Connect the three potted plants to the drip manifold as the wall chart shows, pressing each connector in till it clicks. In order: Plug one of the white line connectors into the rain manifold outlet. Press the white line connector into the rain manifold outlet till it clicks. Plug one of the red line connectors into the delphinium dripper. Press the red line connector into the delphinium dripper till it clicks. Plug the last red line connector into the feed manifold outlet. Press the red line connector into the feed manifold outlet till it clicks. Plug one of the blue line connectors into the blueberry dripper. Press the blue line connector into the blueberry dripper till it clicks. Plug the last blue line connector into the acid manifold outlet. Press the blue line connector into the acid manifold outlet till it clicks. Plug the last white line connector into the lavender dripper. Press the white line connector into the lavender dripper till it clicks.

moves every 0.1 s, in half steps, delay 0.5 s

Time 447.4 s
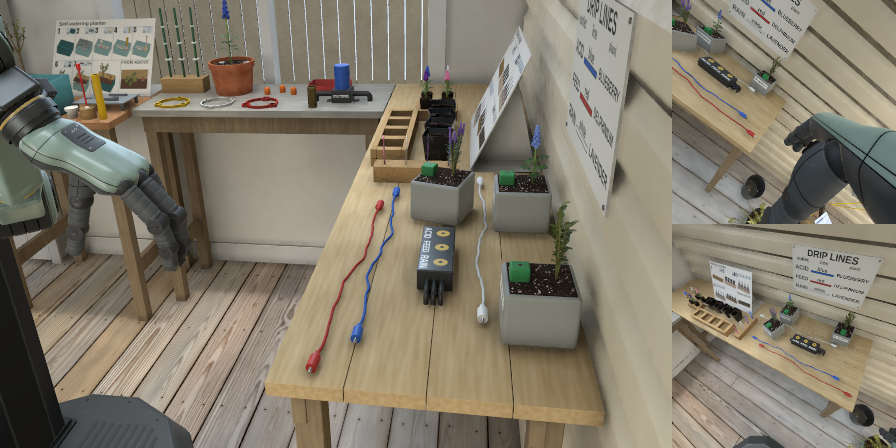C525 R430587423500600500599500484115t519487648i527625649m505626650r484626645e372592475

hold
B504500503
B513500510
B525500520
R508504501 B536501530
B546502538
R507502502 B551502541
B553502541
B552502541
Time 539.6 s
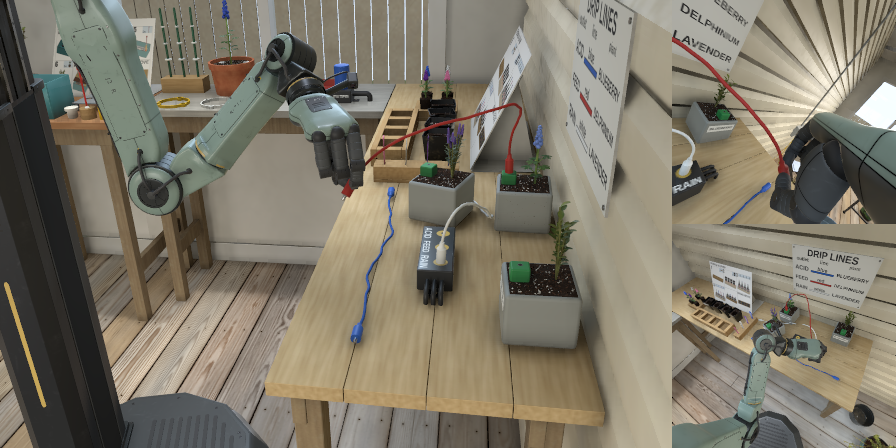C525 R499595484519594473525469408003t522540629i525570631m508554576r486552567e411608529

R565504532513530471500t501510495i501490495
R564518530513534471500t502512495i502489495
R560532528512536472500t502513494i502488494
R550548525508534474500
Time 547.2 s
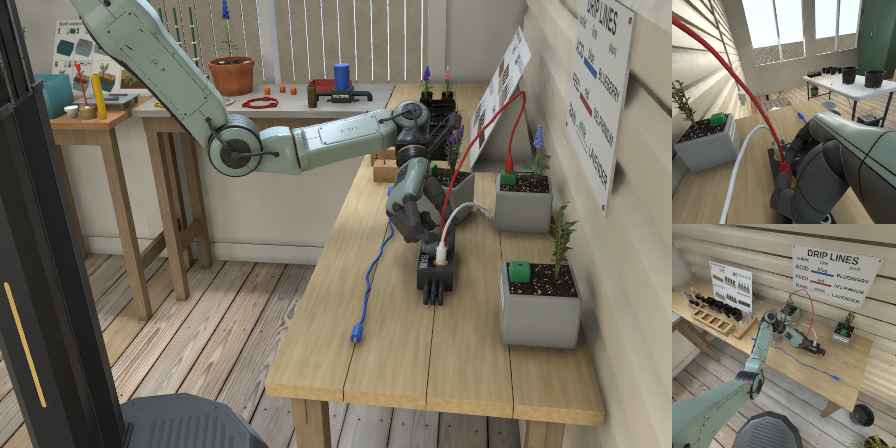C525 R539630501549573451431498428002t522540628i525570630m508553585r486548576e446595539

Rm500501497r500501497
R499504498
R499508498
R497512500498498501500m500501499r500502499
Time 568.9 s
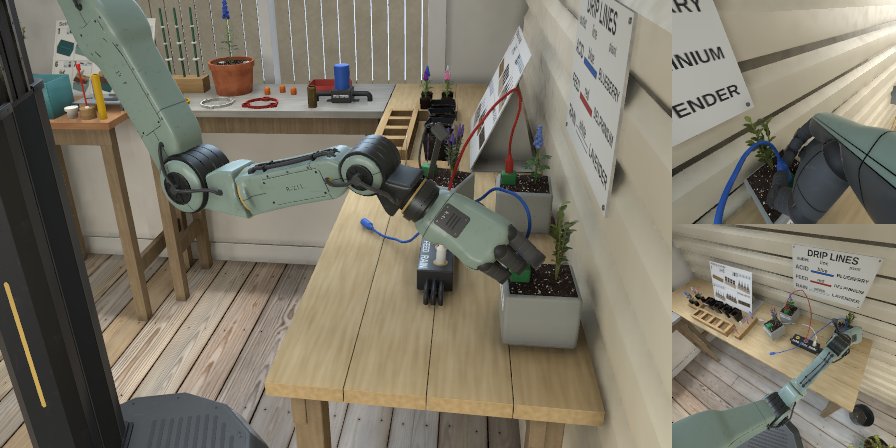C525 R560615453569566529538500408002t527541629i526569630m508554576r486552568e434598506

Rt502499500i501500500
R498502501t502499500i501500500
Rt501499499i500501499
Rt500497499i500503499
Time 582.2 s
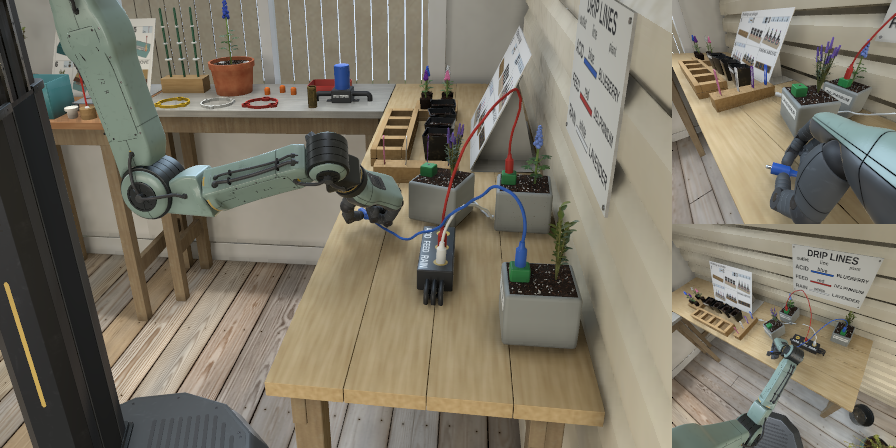C525 R507639545481587545594502535003t522540629i525569630m508553579r486550570e409609526

R498478501486500491500
R497462502471498484500i501495498
R498446504462496478500t501507497i501493497
R500432503458496476500t501508496i501492496
R498422501457496475500t502510496i502491496
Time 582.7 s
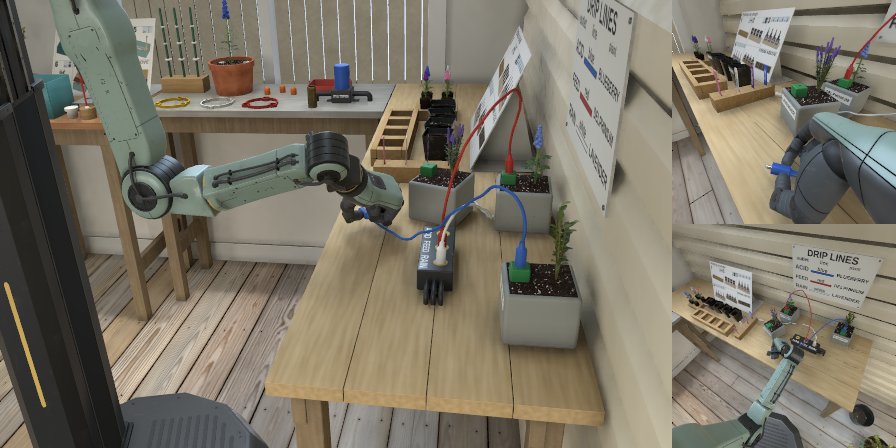C525 R507639545482587545594502535003t522539628i525569630m508554576r486551568e409609526

R498416501456496473500t502511495i502490495
R500416500454496474500t502512494i502489494
R502416499455496476500t502512494
R506418495457496475500
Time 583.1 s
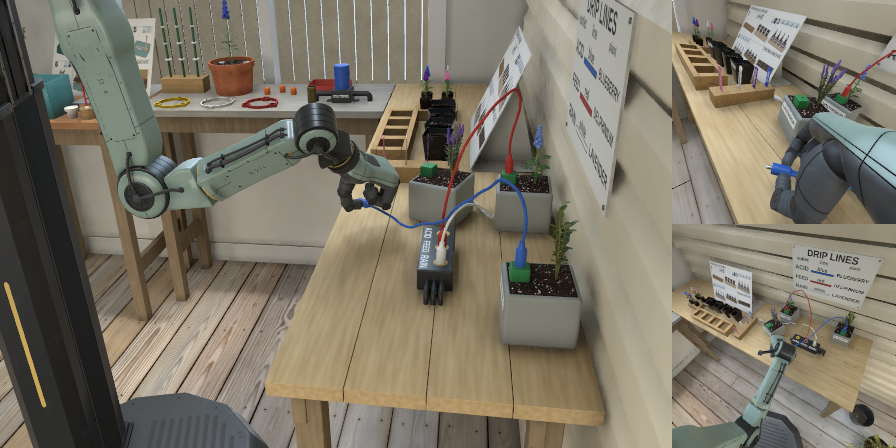C525 R507631545492596527593498536003t522540629i524569630m508554575r486552568e406609528

R511420492457496475500
R521428485455496476500
R532438476455496476500t501511496i502490495
R546452469456496473500t501511495
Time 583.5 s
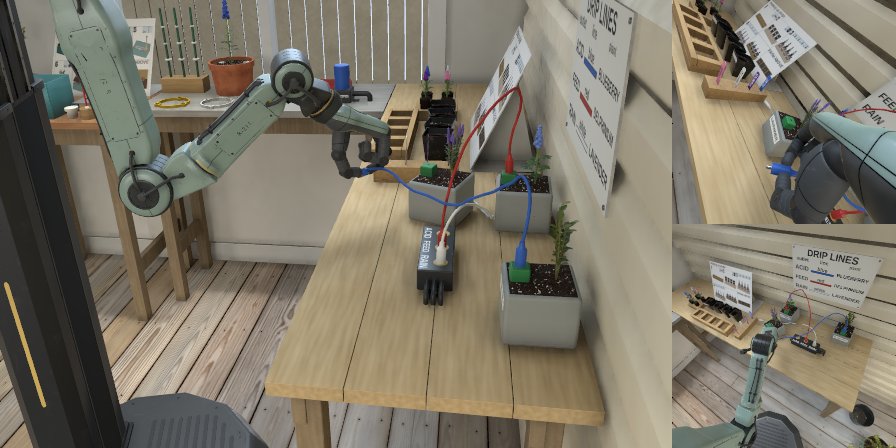C525 R507613543511599493591492540002t522540628i525568630m508554575r486552568e406609530

R556472461456496473500t501512495i502489494
R561492455457496475500
R565508453460496475500
R563524454467496479500
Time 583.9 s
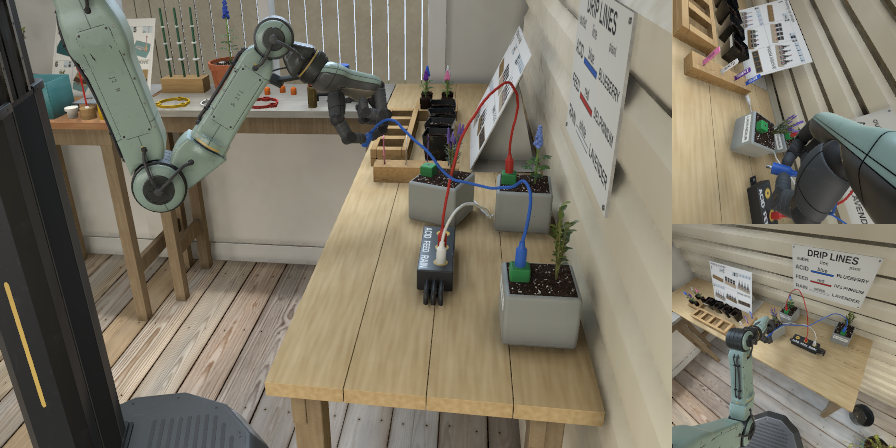C525 R511595540530587462588489546002t522540628i524568630m508554575r486552568e411608533

R559542455478498487500
R549556459490498493500
R538570467
R527578473
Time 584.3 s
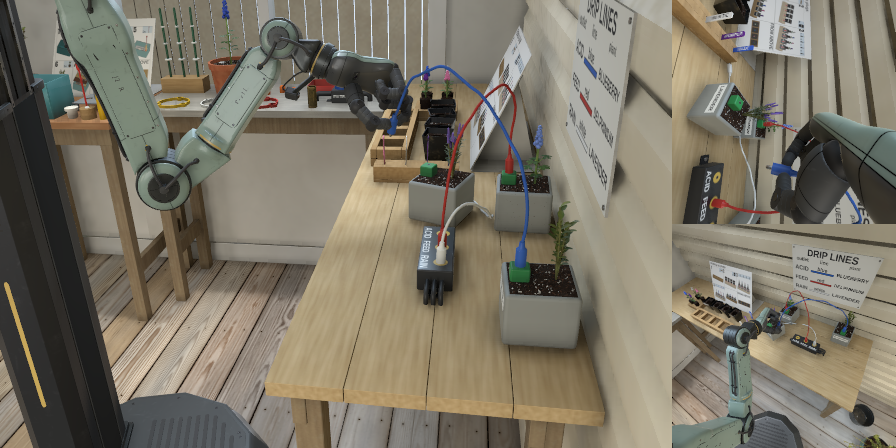C525 R523587530546563438585489552002t522540628i524568630m508554575r486552568e411608534

R519576479
R514570482
R509562486500500500500
R507552490
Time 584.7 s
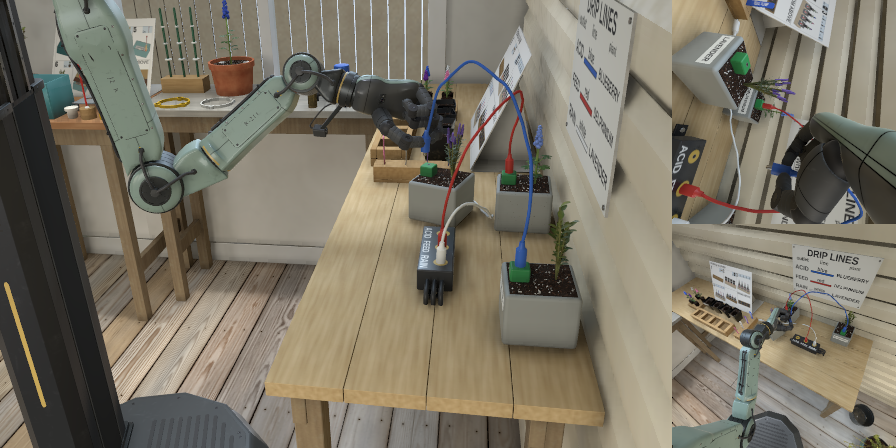C525 R536594520552546428583490555002t522540628i524568630m508554575r486552568e408609532

R505542496t502511495i502490495
R502530499t502507497i501494497r500500499
R499518498t502505498i501495498
R500510500
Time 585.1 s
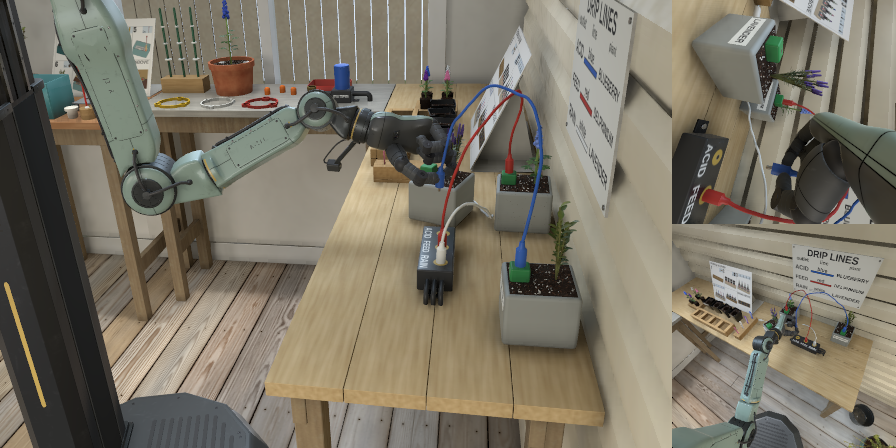C525 R541609515553546429583490555002t522540628i524568630m508554575r486552568e406609531

hold
hold
hold
hold
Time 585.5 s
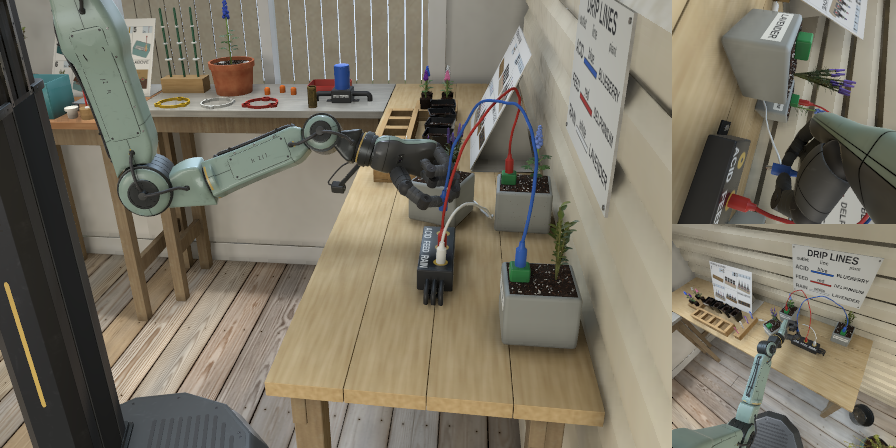C525 R543618514553545428583490555002t522540628i524569630m508554575r486552568e404609531

hold
R500516500498500497500
R500530500496500495500
R499530498496500495500i501494497
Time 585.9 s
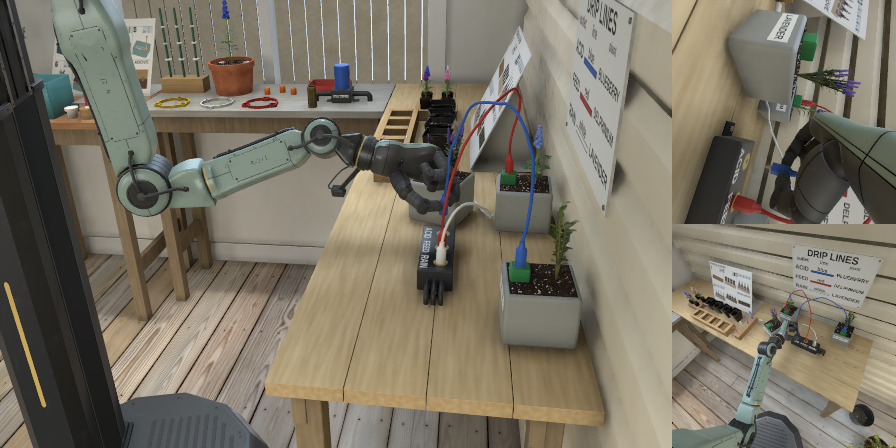C525 R543620514553546428583490555003t523540629i525569631m508554575r486552567e404609531

R500522500498500494500i501495497
R500516500
R498512501
R500512500
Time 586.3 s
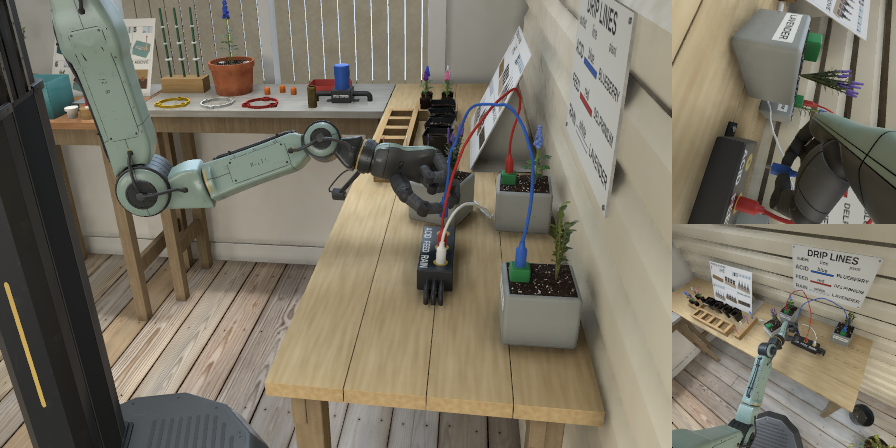C525 R543622514553544428583489555003t523540629i525569631m508554575r486552567e404609531

R500512500498498501500
R500512500498492501500
R499512498501484502500t501506498
R498512497501482502500t502507497i501493497
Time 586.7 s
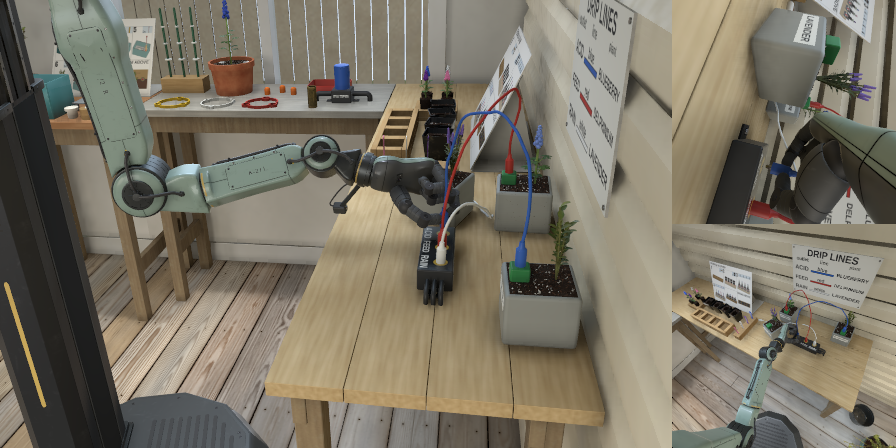C525 R543626513555542427582487555003t523540629i525569630m508554575r486552567e402610531

R499510498500482500500t502509496i502491496
R499510498500482500500t502510496i502490496
R498510497500482500500t502511496i502489495
R499510496501480502500t503512495i502488494
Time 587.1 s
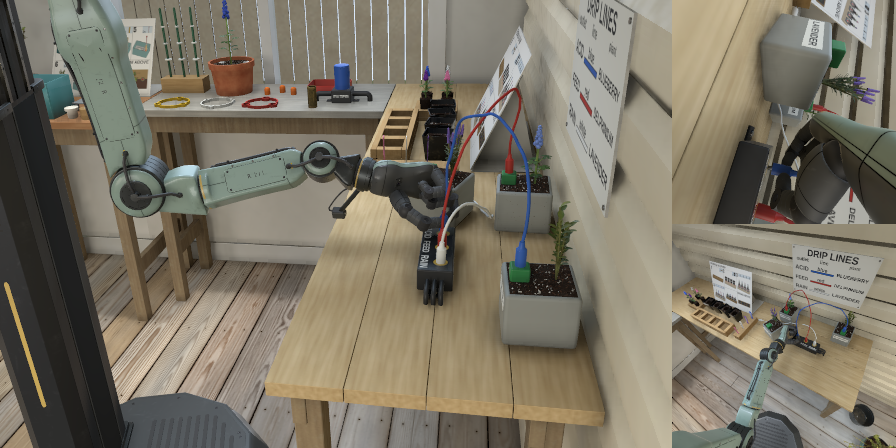C525 R543628514558541430580488559003t522540628i525569630m508554575r486552567e401610531

R499510496501480502500
R499510496498482501500t503512495
R499510498498484501500
R499508498500490500500
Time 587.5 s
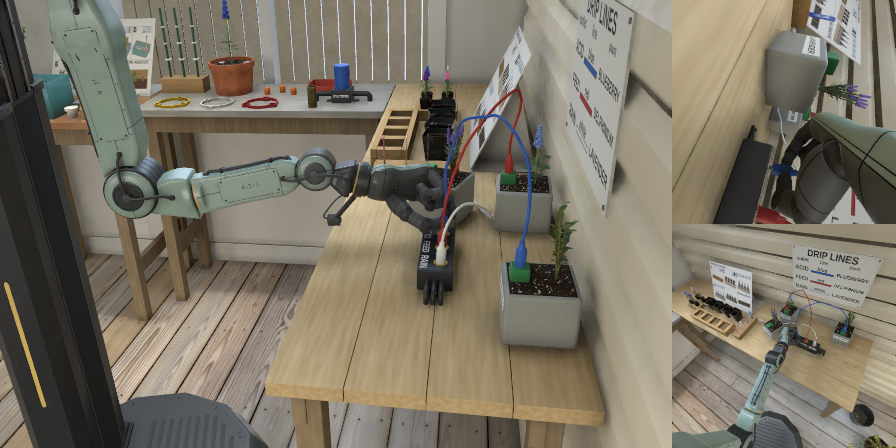C525 R543629514567541438571488569002t521540628i525569630m508554575r486552567e399610530

hold
hold
hold
hold
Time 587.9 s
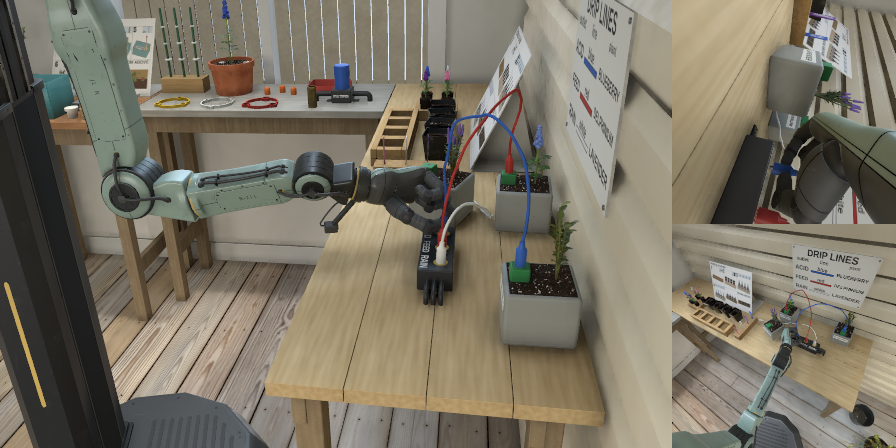C525 R543629514575541448561488578001t521541628i526569630m508554575r486552567e398610530

R500502500
R500498500r500500501
Rt502508496i500492495m500499503r500499503
Rt501502499i499499499m500499507r500497507
Rt501497500i499505500m500499512r500498507
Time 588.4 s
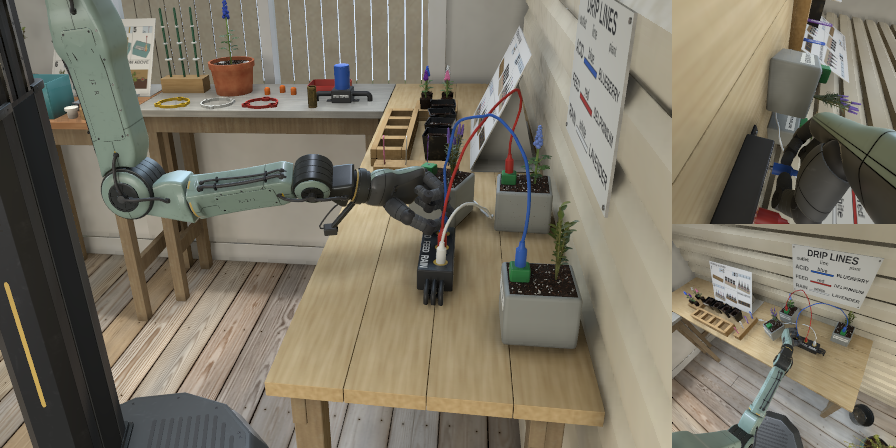C525 R543629514576541450559487580001t521541628i526569630m508554575r486552567e398610529

Ri499506500m500500511r500499507
Rt501497500i498506500r500499507
Ri498503500
R500498500t500499500i499500500
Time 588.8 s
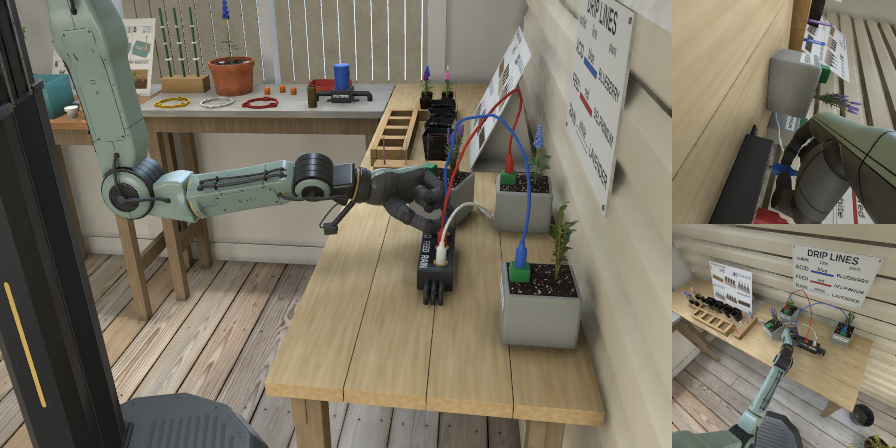C525 R543629514576542450559488580001t521541628i525569630m508553577r487551569e398610529

Ri500499500
hold
hold
R504498499
